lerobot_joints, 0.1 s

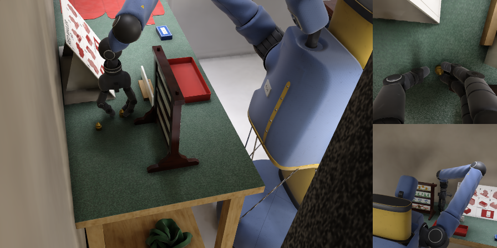R joints 135 18 -127 102 -62 40 -14, 737 -57 30, -5 0 -100, -100 -4 5, 25, tips 0 -24 176, 15 23 178, -15 23 178. Torso joints 318. Base. Camera 830 1099 1010, -22 -71 -67, -97 24 6
{"j1.pos": 134.9, "j2.pos": 18.2, "j3.pos": -126.7, "j4.pos": 101.9, "j5.pos": -62.4, "j6.pos": 39.8, "j7.pos": -13.5, "grip.pos": 16, "thumb_x.pos": 0.0, "thumb_y.pos": -24.1, "thumb_z.pos": 176.1, "index_x.pos": 15.2, "index_y.pos": 23.3, "index_z.pos": 178.5, "middle_x.pos": -15.2, "middle_y.pos": 23.0, "middle_z.pos": 178.1, "t1.pos": 317.8, "forward.pos": 0.0, "left.pos": 0.0, "turn_left.pos": 0.0}

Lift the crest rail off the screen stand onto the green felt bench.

{"j1.pos": 135.1, "j2.pos": 18.1, "j3.pos": -126.6, "j4.pos": 101.7, "j5.pos": -62.7, "j6.pos": 40.1, "j7.pos": -13.6, "grip.pos": 21, "thumb_x.pos": 0.0, "thumb_y.pos": -31.1, "thumb_z.pos": 177.1, "index_x.pos": 15.2, "index_y.pos": 30.3, "index_z.pos": 178.5, "middle_x.pos": -15.2, "middle_y.pos": 30.0, "middle_z.pos": 178.1, "t1.pos": 317.9, "forward.pos": 0.0, "left.pos": 0.0, "turn_left.pos": 0.0}
